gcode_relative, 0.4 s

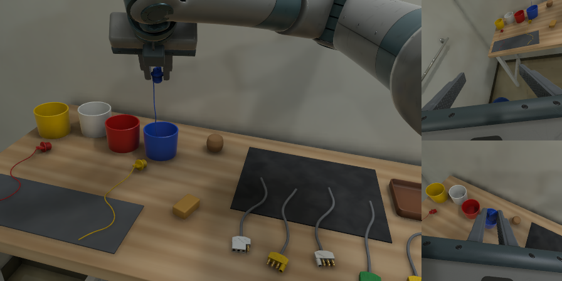R 489 -615 227, 24 -68 -70, -94 -33 0, 23. L 557 9 302, 46 -72 -52, -88 -31 -36, 128. Camera 240 17 482, 18 -84 -51, -97 -25 6

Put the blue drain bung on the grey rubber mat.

T1 G91 G1 X2.8 Y15.1 Z-11.9 A-0.1 B0.1 C-4.7 S0.2
T2 G91 G1 X0.0 Y0.1 Z0.0
